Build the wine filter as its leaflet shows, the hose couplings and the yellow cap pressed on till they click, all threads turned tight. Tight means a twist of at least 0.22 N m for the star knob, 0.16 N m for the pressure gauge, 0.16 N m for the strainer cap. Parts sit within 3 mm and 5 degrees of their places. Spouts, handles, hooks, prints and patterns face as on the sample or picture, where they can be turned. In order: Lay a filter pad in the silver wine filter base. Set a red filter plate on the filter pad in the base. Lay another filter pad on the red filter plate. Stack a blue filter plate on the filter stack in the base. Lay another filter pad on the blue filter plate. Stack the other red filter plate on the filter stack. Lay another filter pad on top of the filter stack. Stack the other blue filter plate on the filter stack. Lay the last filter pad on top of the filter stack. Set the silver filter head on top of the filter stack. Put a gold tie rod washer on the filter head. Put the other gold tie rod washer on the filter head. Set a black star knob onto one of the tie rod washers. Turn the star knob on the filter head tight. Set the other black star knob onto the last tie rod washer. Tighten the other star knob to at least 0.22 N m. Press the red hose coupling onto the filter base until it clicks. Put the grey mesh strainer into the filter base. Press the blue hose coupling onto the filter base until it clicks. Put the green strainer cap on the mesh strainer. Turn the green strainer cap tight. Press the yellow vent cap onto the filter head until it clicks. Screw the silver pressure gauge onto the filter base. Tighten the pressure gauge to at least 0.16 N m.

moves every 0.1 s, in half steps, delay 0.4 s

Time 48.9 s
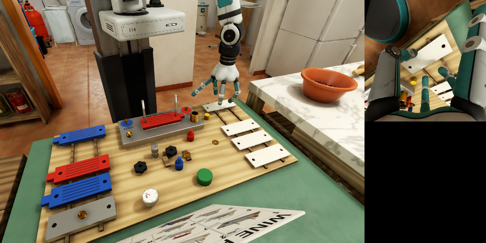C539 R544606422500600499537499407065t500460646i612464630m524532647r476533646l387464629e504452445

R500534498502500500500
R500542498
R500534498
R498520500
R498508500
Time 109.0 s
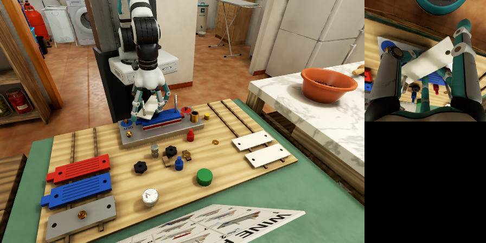C539 R475600395500600500597500474056t500464647i595469643m521530646r479529646l411471645e447483476

R498470500
R498470500
R498470500t500509497m499492498r502494498
R498470500
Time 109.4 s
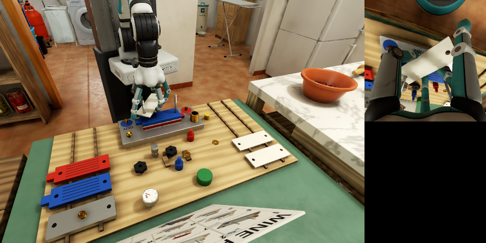C539 R475598395500600500597500474056t500464647i595469643m521530646r479529646l411471645e446483477

R498470502
R498470502
R500470500
R500474500500502500500
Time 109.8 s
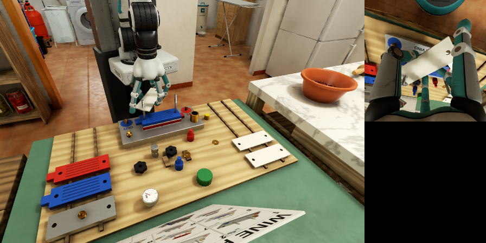C539 R475591394500600500597500474056t500464647i595469643m521529646r479529646l411471645e445482480

R502484500500508500500
R504492498500514500500
R508498496500522500500
R512500494498528498500
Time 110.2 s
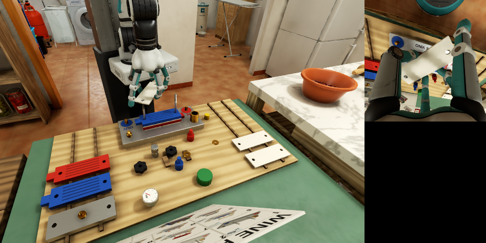C539 R475584395500600500597500474056t500464647i595469643m522529646r479529646l411471645e444482483

R516498491498536498500
R518496489500544498500
R517498485500548498500
R517498481498552498500
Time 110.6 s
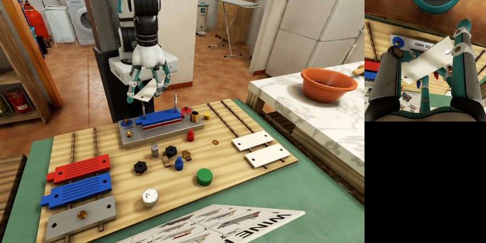C539 R476582394500600500593500464056t500464647i595469643m522529646r479529646l411471645e444482483

R515498481498550498500
R511498482500544498500
R507498486500538498500
R506498488498532500500
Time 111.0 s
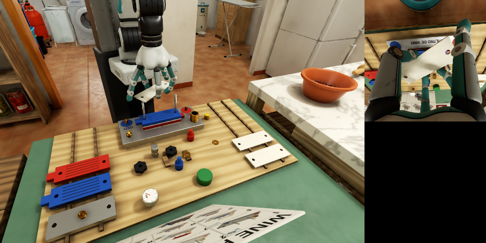C539 R480582391501600499577499437056t500464647i595469643m522529646r479529646l411471645e446482480

R504498490498522500500m498493498r500494498
R502498494500514498500
R500498496500510498500
hold
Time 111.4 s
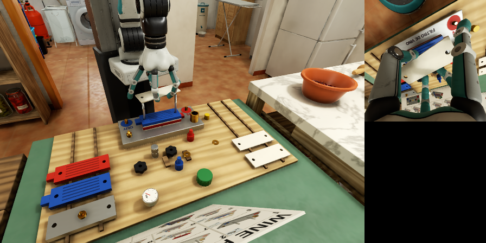C539 R483582387501600498551498414056t500464647i595469643m522529646r479529646l411471645e447483477

R498498500500502500500
hold
hold
hold
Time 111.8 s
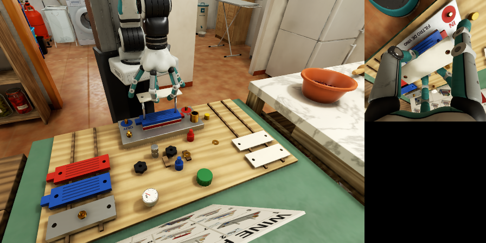C539 R484582385501600498539497408056t500464647i595469643m522529646r479529646l411471645e448483475

hold
R498498502
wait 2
R498502502
R498506502
R498510500
R498516500
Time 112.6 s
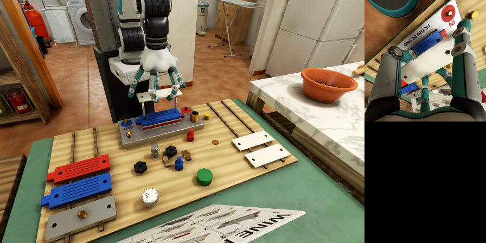C539 R484582385501600498538497408056t500464647i595469643m522529646r479529646l411471645e448483475

R498526502
R498534502
R500534500
R498528500
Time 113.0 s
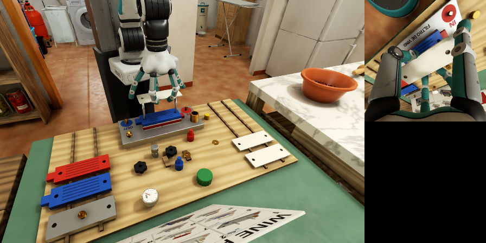C539 R484584385501600498538497408056t500464647i595469643m522529646r479529646l411471645e448483475

R498518502
R498512502
hold
hold
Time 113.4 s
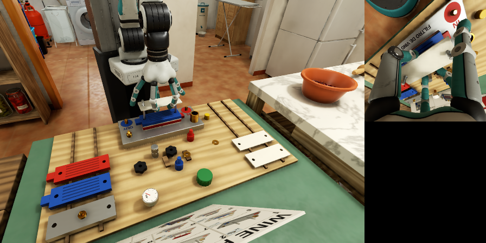C539 R484591385501600498538497408056t500464647i595469643m522529646r479529646l411471645e449484472

hold
R498502502
R498510500
R498522500
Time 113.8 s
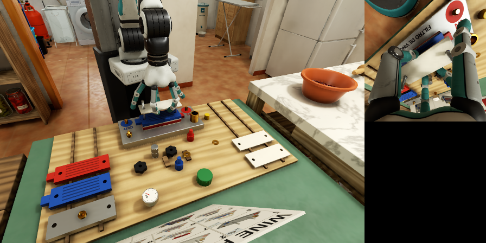C539 R484594385501600498538497408056t500464647i595469643m522529646r479529646l411471645e450484471

R498534500
R498534502
R498528502
R498518502
R498510502
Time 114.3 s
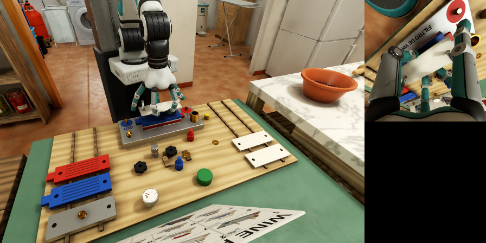C539 R484596385501600498538498408056t500464647i595469643m522529646r479529646l411471645e450485470

hold
R498500500
hold
hold
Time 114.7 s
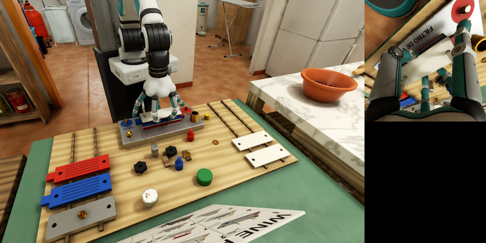C539 R484603386501600498538498408056t500464647i595469643m522529646r479529646l411471645e451486467

Rt500508497m498494498r500495499
R498498502500498500500t500503499i502499499m499497499r500498500
Rt500499500i501500500m501500500r500501500
Rm501501500
R498494500500502500500r499501500
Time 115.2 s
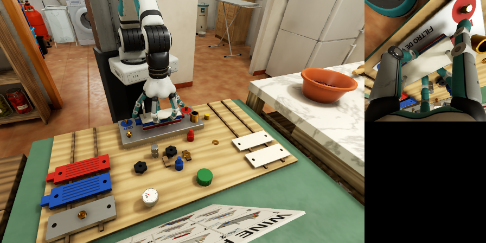C539 R484603385501600498538497408056t500464647i595469643m522529646r479529646l411471645e451486467

R498488500t500499500m501501500
R498472500t500498500i504498497m502502500r498502500l496499498
R498456502t500497500
R498440502502500502500t500499500i507498495m501501500r499501500l493498496
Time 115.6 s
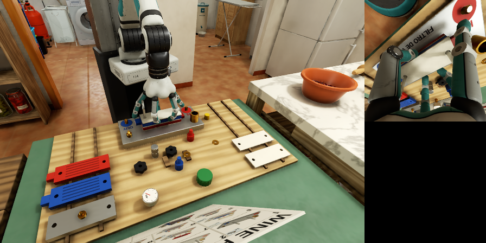C539 R484603386501600498539497408059t500462647i594470644m522530646r478530646l411471645e451486467

R498432500i509497494l487496492
R498436500502500500500i514496490l487496492
R498448500502500500500i510497492r500501501l488496491
R498466500i510497491l491497493
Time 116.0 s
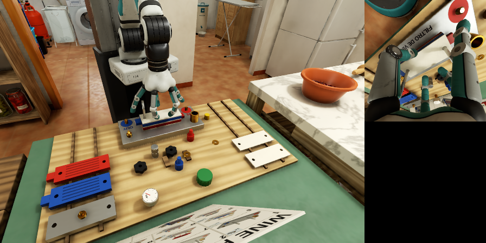C539 R484596386501600498538498408064t500459647i594469644m524532646r477532646l408470644e450485469

R498482500i506498494l496499497
Ri507498494l497499498
Rl496499496
Rl497499497
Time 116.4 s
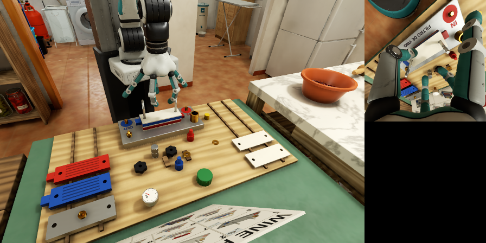C539 R484584385500600499538499408064t500460647i605466636m524532646r476533647l393465635e449484474

Rl496499496
R498498502
R498498504 B501500500
R496498508 B504499500
R494500512 B507498500
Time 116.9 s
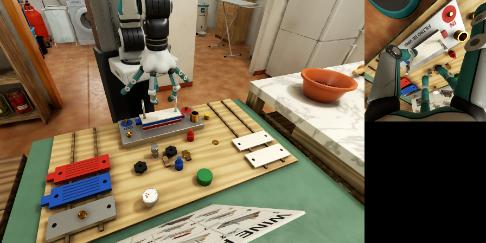C539 R484582385500600499538499408065t500460647i613464629m524532646r476533647l390464632e448483474

R491500516 B509498500
R489498520 B510498500
R489498524 B512497500
R489498526 B513496501
R487500527 B514496501
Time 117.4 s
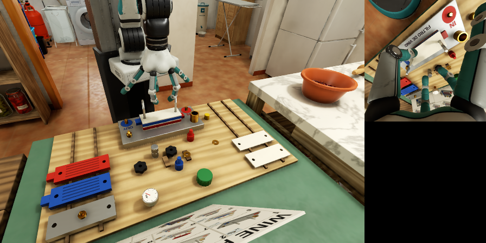C539 R484582386500600499538499408065t500460647i613464629m524532646r476533647l390465632e448483474

R487498527 B514497500
R487498527 B514497500
R489498526 B514497500
R489498522 B513497500
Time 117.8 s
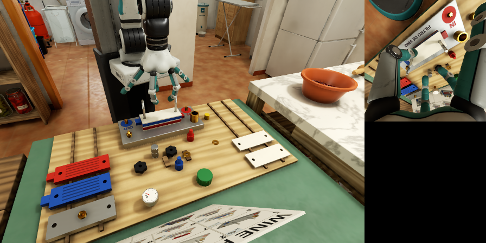C539 R484582386500600499538499408065t500460647i613464629m524532646r476533647l390465632e449482474

R491500518 B510497500
R491500516 B508498501
R493498514 B506498500
R496498508 B504499500
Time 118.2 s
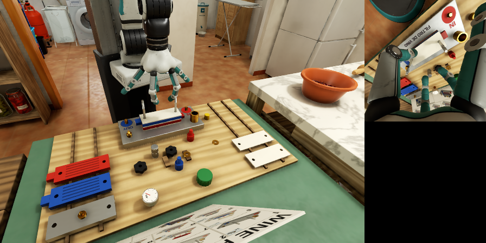C539 R484582386500600499538499408065t500460647i613464629m524532646r476533647l390465632e449481474

hold
R498498502
hold
hold
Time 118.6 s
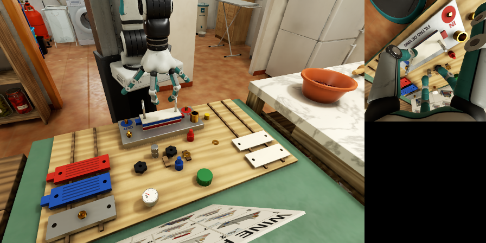C539 R484582385500600499538499408065t500460647i613464629m524532646r476533647l390465632e449481473

hold
hold
hold
R498500500
